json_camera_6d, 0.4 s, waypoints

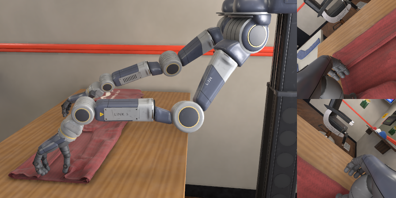R -359 82 1403, -29 91 30, -95 -32 3, 52, tips 15 13 125, 21 81 125, 4 81 125, -13 81 121, -27 83 109. L -298 224 958, 0 96 28, 99 3 -12, 45, tips 15 -17 124, 21 -76 125, 4 -77 125, -13 -77 121, -27 -79 109. Base. Camera 1309, 0 -96 -28
{"right": {"position": [-0.359, 0.082, 1.403], "rotation": [-0.125, 0.276, -0.953, -0.948, -0.317, 0.033], "gripper": 0.052, "thumb": [0.015, 0.013, 0.125], "index": [0.021, 0.081, 0.125], "middle": [0.004, 0.081, 0.125], "ring": [-0.013, 0.081, 0.121], "little": [-0.027, 0.083, 0.109]}, "left": {"position": [-0.298, 0.224, 0.958], "rotation": [0.122, -0.277, 0.953, 0.993, 0.030, -0.118], "gripper": 0.045, "thumb": [0.015, -0.017, 0.124], "index": [0.021, -0.076, 0.125], "middle": [0.004, -0.077, 0.125], "ring": [-0.013, -0.077, 0.121], "little": [-0.027, -0.079, 0.109]}, "base": [0.000, 0.000, 0.000]}

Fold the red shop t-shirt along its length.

{"right": {"position": [-0.360, 0.077, 1.400], "rotation": [-0.125, 0.276, -0.953, -0.948, -0.316, 0.033], "gripper": 0.042, "thumb": [0.015, 0.019, 0.125], "index": [0.021, 0.076, 0.125], "middle": [0.004, 0.076, 0.125], "ring": [-0.013, 0.076, 0.121], "little": [-0.027, 0.077, 0.109]}, "left": {"position": [-0.308, 0.223, 0.958], "rotation": [0.122, -0.277, 0.953, 0.993, 0.030, -0.118], "gripper": 0.037, "thumb": [0.015, -0.026, 0.123], "index": [0.021, -0.071, 0.125], "middle": [0.004, -0.074, 0.125], "ring": [-0.013, -0.071, 0.121], "little": [-0.027, -0.073, 0.109]}, "base": [0.000, 0.000, 0.000]}
